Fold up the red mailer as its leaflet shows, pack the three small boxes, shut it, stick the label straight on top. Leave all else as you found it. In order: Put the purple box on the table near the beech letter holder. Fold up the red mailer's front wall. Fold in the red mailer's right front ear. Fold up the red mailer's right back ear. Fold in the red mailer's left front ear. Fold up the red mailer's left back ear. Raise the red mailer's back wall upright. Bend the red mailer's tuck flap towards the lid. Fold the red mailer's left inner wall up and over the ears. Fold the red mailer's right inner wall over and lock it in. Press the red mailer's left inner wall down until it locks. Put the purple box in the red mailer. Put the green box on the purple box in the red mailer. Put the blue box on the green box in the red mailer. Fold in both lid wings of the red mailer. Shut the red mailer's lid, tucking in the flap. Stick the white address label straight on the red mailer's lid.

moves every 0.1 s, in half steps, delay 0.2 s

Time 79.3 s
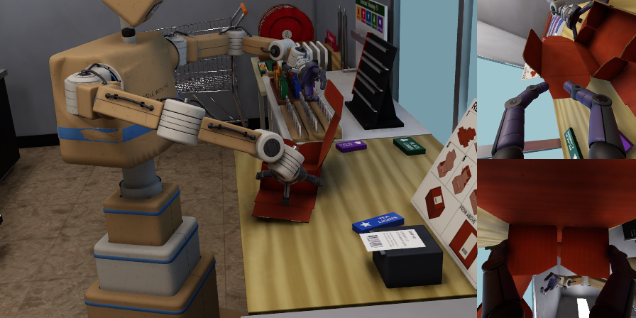C520 R526655632506553584403484517126t500421642i500586638e464591572 L552618707518534408446582519024t500520646i500480646e488585800

R502490485502502520500 L456578555535482558500
R499494490501502513500 L457578554535482558500
L457578554535482558500
L458578555535484558500
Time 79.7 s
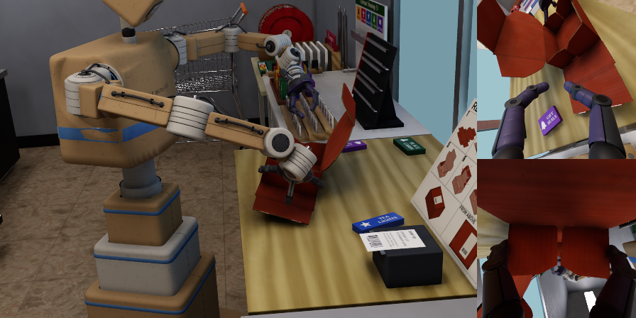C520 R527653629499552586406471516126t500421642i500586638e467592579 L543636719510560421416547525024t500520646i500480646e486583801

L461574552533484554500
L469558540527488543500e532494467
L478536523517492528500
L488516511511496515500
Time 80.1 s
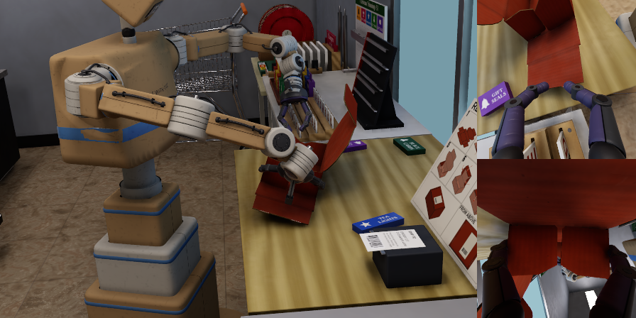C520 R527653629498551586406470516126t500421642i500586638e467592579 L536652730492577436402507521024t500520646i500480646e491583797

Rt500531508i500449511 L494504503
hold
hold
L496512498t500496500i500504500
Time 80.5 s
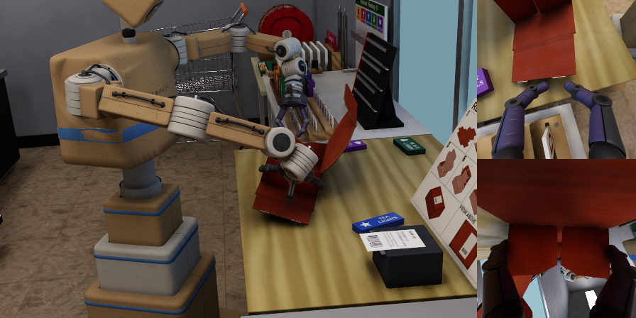C520 R527653629498551586406470516126t500421642i500586638e467592579 L534654732488579440402500519024t500520646i500480646e492582796

L493526496
L492534486500498500500t500496500i500504500
R494500497 L492532477t500499500i500501500
R492502497500502497500 L493516471t500493497i500511496
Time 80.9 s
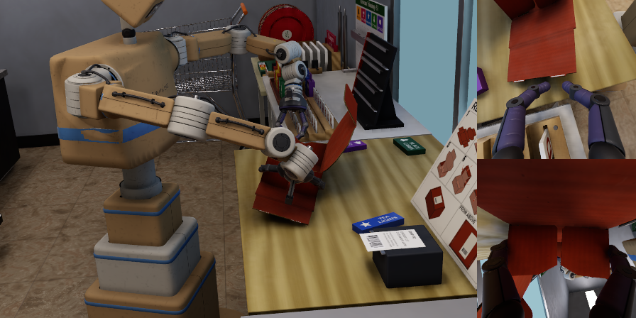C520 R527653629499551586406470516126t500421642i500586638e467592579 L533659731488579440402500519016t500516646i500483646e493584795

R490506498497502491500 L491500470t500499500i500502500
R486514499496500481500 L491482476t500493498i500511496
R483518499494500473500 L492470480t500487494i500519491
R481522504494502470500 L494456476500502497500t500483492i500523488
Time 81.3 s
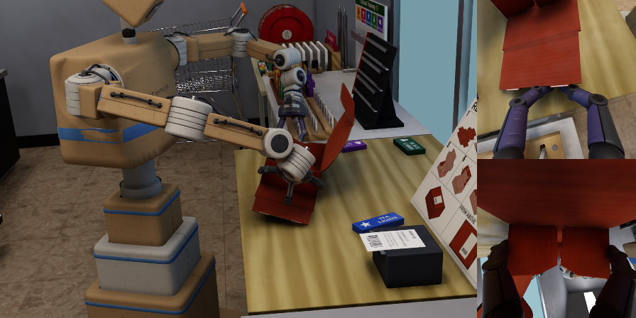C520 R526654629502553585404478516126t500421642i500586638e465591574 L533661726489579440402500518006t500513645i500489644e493586794

R484520504494504473500 L493448471500504497500t500507503i500491505
R487516504495504480500 L490440466501506499500t500509504i500487506
R491510503498504489500 L490438463503508497500t500511504i500485506
L490440454503510494500t500508503i500487505
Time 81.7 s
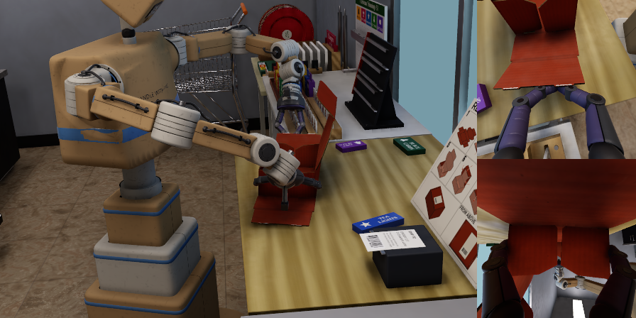C520 R524658629513554583401499516126t500421642i500586638e459592565 L532651721489579440402501519003t500512645i500492645e494583794

L489446450504514493500i500490503
L488450446506516492500t500498500i500493502e528468460
L489454442507518490500t500496498e531466452
L488462437509520489500i500496501e534468446
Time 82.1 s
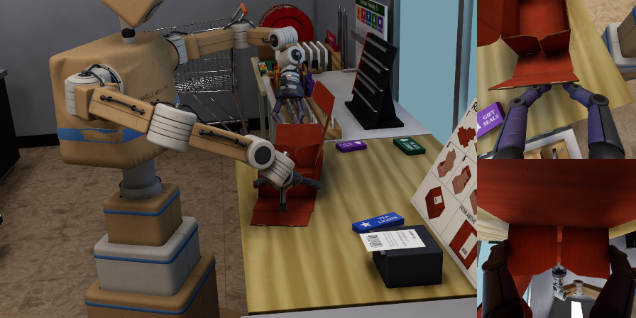C520 R524658629515554583402500518126t500421642i500586638e458592564 L530640712488582444404505528019t500519648i500483648e498577789

L485470434509520489500t500498499e533474442
L487472433508518488500i500499500
L485480437506518489500i500501499
L488486449506514492500i500502499
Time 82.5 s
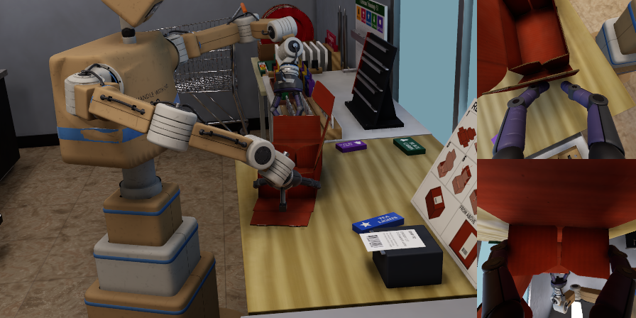C520 R524658629515554583402500518126t500421642i500586638e458592564 L528634699488586450409510541018t500515646i500481648e504571779

L491492467503508494500i500503499
L493494484500504497500i500503499
Ri500448511 Li500503499
Li500503499
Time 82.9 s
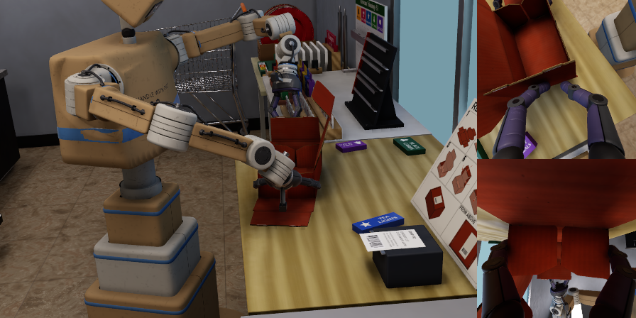C520 R524658629515554583402500518126t500421642i500586638e458592564 L526633692488588454413513547015t500515646i500483647e507569771

Li500503500
hold
hold
L499498501
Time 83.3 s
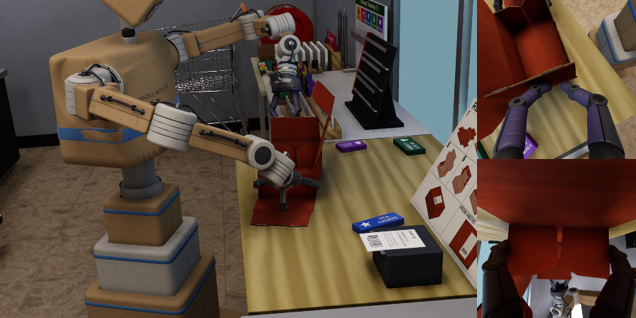C520 R524658629515554583402500518126t500421642i500586638e458592564 L526633692488588453413513548011t500515646i500487647e507569772

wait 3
L493500498503502497500t500511500i500486500
L486500497506506495500t500523500i500471499
L481502491510514490500t500523500i500466498
L482502487515524484500i500470497
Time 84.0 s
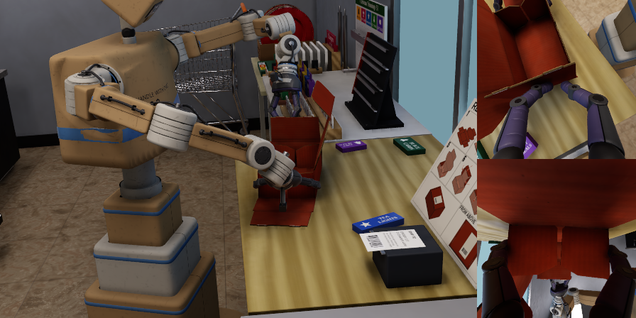C520 R524658629515554583402500518126t500421642i500586638e458592564 L526633692488588455414514549021t500520646i500483646e507569771

L492502483521540475500i500479497
L502504479524554470500e510458423
L511504476525564463500i500494500e502444414
L514506476525568460500i500499501e495446412
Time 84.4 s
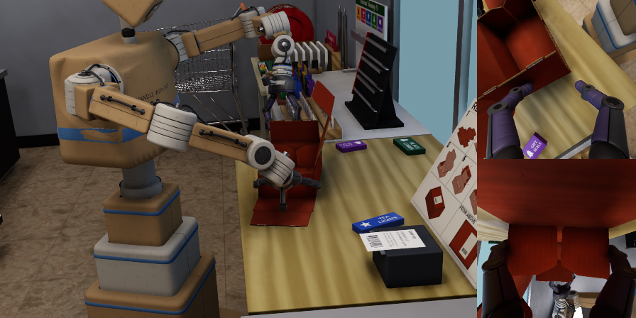C520 R524658629515554583402500518126t500421642i500586638e458592564 L524634689492594467429518568072t500539646i500451644e509563760

L515510475527568461500i500502502
L515514472527568461500i500504502
L515518472525566463500i500506502
L515520478522558465500i500506502
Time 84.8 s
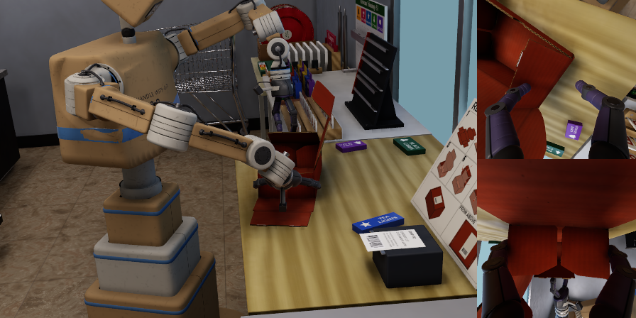C520 R524658629515554583402500518126t500421642i500586638e458592564 L528636685508599486473516595072t500540646i500451645e507554743

L515522489517544474500i500505501
L517524501512530481500i500505501
L514530506506518483500i500505501
L510532507502508485500i500505501
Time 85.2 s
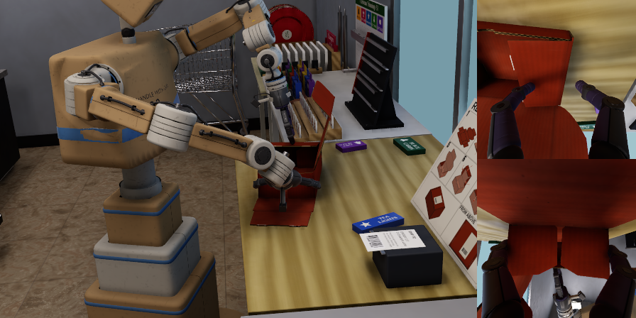C520 R524658629515554583402500518126t500421642i500586638e458592564 L531641681525597493513503599066t500540646i500457646e506554735

L507534510499504482500i500505501
L505532512498500480500
L507530516498498480500
Rt500530508i500447511 L508526520498498483500i500503500
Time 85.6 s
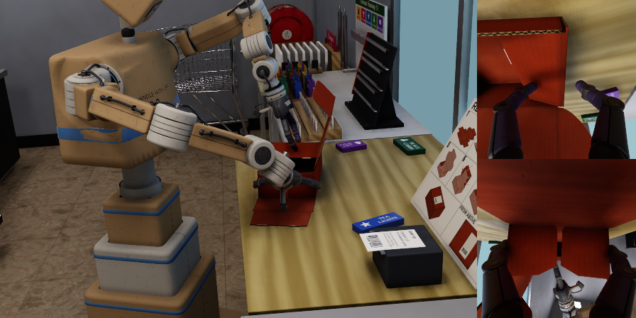C520 R524658629515554583402500518126t500420642i500586638e458592564 L534647682537593492520500598063t500540646i500461647e508557735

L506520519498500486500
L505514517
L502508511499498496500i500505499
hold
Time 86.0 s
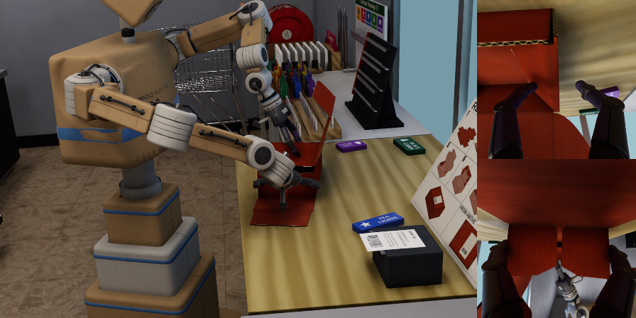C520 R523658629515554583402500518126t500420642i500586638e458592564 L536651684547588490520500598064t500540646i500460647e509560736

hold
hold
L501502504t500488500i500501500
L501504504501498499500
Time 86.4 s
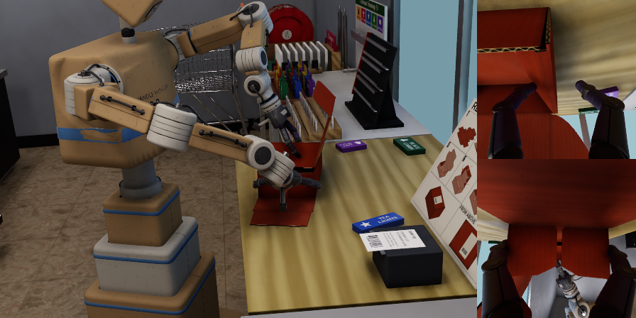C520 R523658629515554583402500518126t500420642i500586638e458592564 L536652685548587490520501598064t500540646i500460646e509561736

L501508504t500488500i500500501
L503512503500498497500t500488500i500501501
L503514503t500496499i500510500
L501514501500498497500
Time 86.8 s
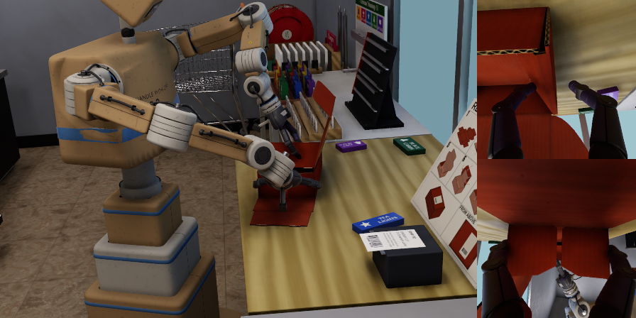C520 R523658629515554583402500518126t500420642i500586638e458592565 L536653685549587490520500598049t500525646i500460646e509562735

L501516501500498497500t500497498i500512499
L503516503499498496500t500496499
L503514503499498496500t500496499i500507500
L503514503502498496500t500497500i500505501
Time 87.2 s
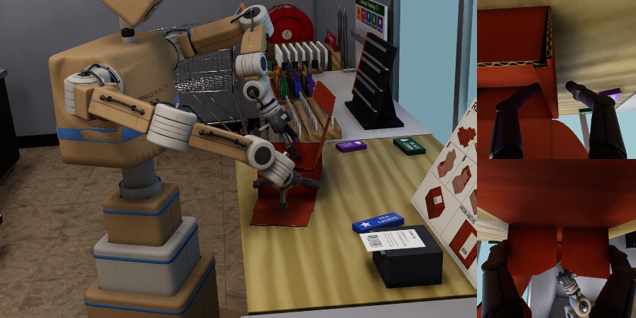C520 R523658629515554583402500518126t500420642i500586638e458592565 L537656684551586489520501598034t500521644i500471644e510564734

L503514503502498496500t500497499i500505500
L503514503502498496500t500494499i500509500
L501514504500498497500t500493499i500510500
L501516504500498497500t500493499i500509500
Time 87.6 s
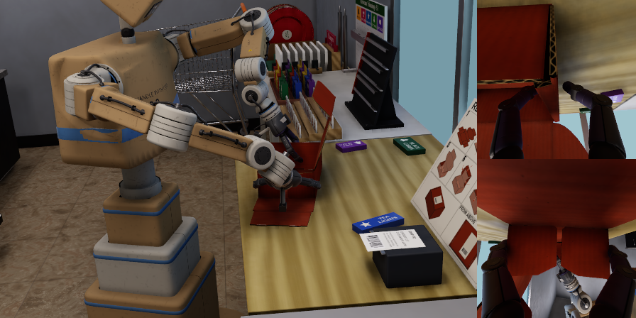C520 R523658629515554583402500518126t500420642i500586638e458592565 L537657683553584489520500598025t500517644i500476643e510565732

L503516506500498497500t500493498i500510499
L503518506502498496500t500493498i500510499
L503518506t500493498
L503516506501498499500t500493498i500510499
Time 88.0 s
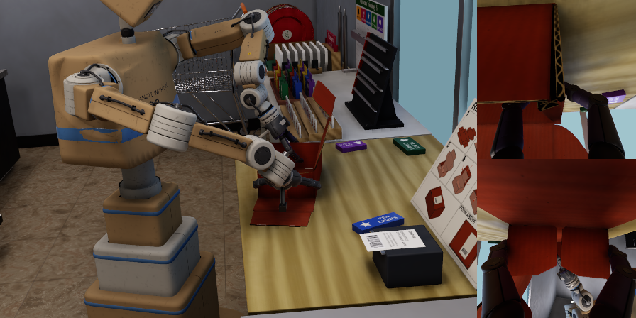C520 R523658629515554583402500518126t500420642i500586638e458592565 L537659683556582488520501598012t500511643i500482641e510567731

L503516506t500492497i500510499
Lt500492497i500511499
Lt500491496i500512498
Lt500490496i500514498
Li500515497
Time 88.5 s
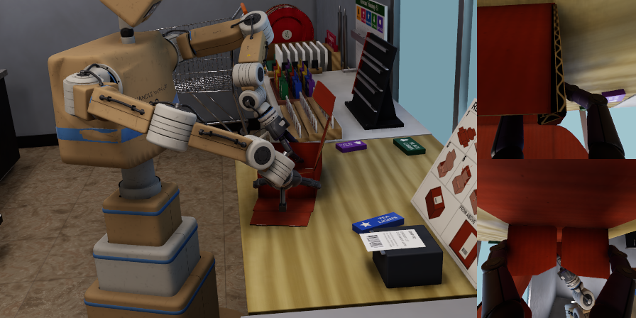C520 R523658629515554583402500518126t500420642i500586638e459592565 L537659683557581489520500598010t500510643i500484641e510567730

L501514504t500489495i500516496
L501512504t500488495i500517496
Lt500487494i500518495
L501510504i500519495
L501508504500498500500t500486493i500520494
L501506501
L501504501t500484492i500521492
Lt500483491i500522491
L501502501500500500500
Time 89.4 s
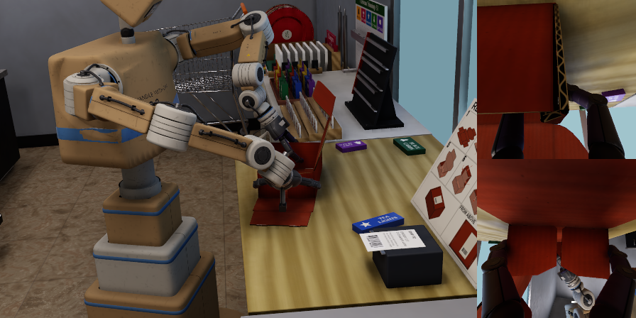C520 R523658629515554583402500518126t500420642i500586638e458592565 L537658683557581489519500598010t500511643i500485641e510567730

L501500501499500499500t500481490i500524490
L501500501499498496500t500478489i500527489
L500500500499498496500t500477488i500528488
L499500501499498493500i500529486
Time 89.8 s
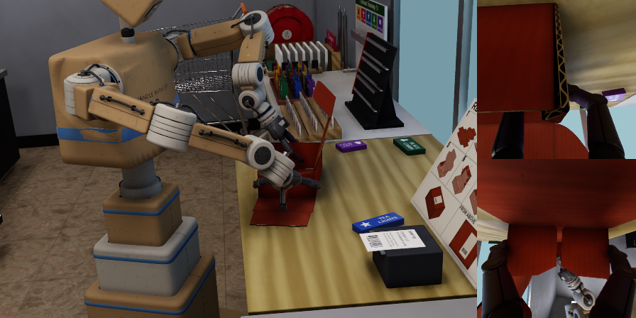C520 R524658629515554583402500518126t500420642i500586638e458592564 L537658683558580488520500598009t500511643i500485642e510567730

L499500501499500493500t500475486i500529485
Li500530484
L499500501499498496500t500474484i500531483
hold
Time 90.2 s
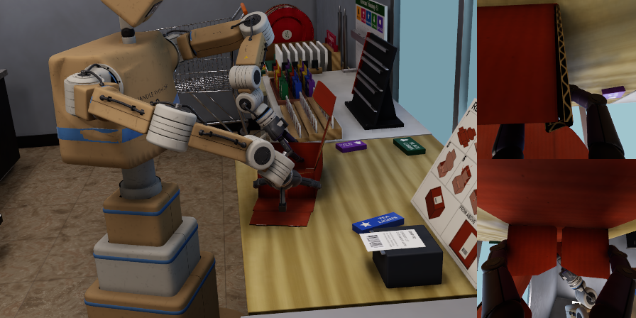C520 R524658629516554583402500518126t500420642i500586638e458592564 L537658683561578488520500598009t500511644i500486642e509568728

Lt500473484i500533482
hold
hold
hold
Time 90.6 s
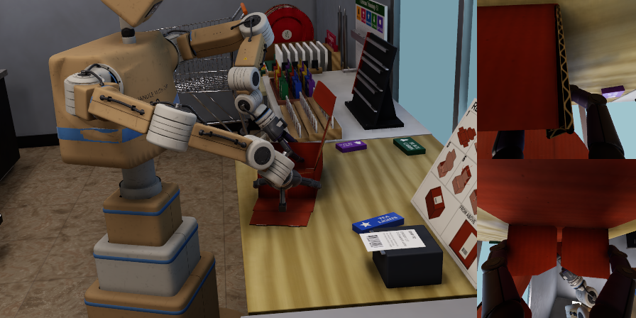C520 R524658629516554583402500518126t500420642i500586638e458592564 L537658683563577488519500598008t500511644i500486642e509568727

Lt500473484i500530483
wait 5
Rt500527508i500451511 L499500499t500476485i500528484
Rt500520506i500462511 L499502499497500497500t500481490i500520490
Rt500514505i500472510 L497504500496500496500t500485493i500514495
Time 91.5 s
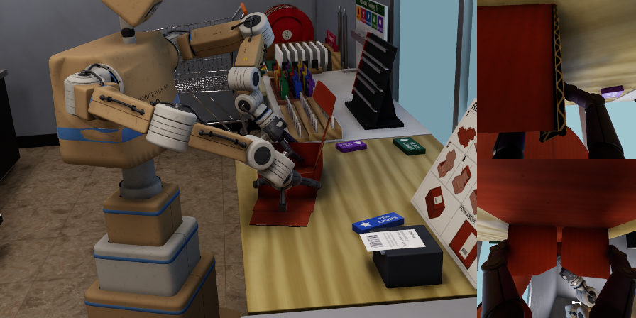C520 R524658629516554583402500518126t500420642i500586638e458592564 L538658683563577488519499598002t500509644i500489642e509568727

Rt500510504i500477509 L497506500496500493500t500488495i500510497
R497502503t500508504i500482508 L497508500496500493500t500490496i500507498
Rt500507503i500485507 L497510500496500493500t500492497i500505499
Rt500506503i500488506 L497512500496500493500t500492497i500503500
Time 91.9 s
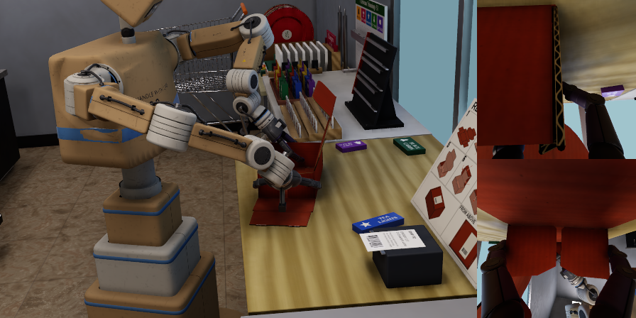C520 R523658629515554583402500518126t500418641i500586638e458592564 L537658683566574487519500598004t500509644i500489642e509569726

Rt500506503i500489505 L497514500496498493500t500493497i500502500
Rt500505503i500490505 L497516500499498493500t500494498
Rt500506503i500491504 L497518500500500494500t500495498i500502500
Ri500492504 L496520498503500497500
